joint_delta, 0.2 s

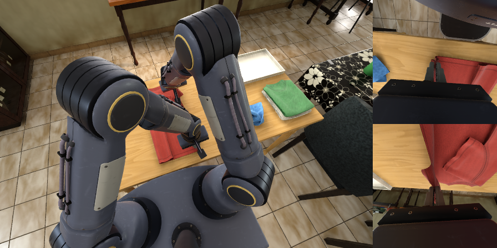R joints -35 49 -30 103 -63 17 72, 572 -151 106, 53 -18 -83, 5 98 -18, 4. L joints -59 57 -6 110 0 20 55, 271 -151 50, 1 -19 -98, 0 98 -19, 5. Torso joints 511. Base. Camera 34 -22 726, 45 -16 -88, -33 -94 0

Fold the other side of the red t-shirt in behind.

R484522520483491532459496 L536487519533499453477501 B500500500
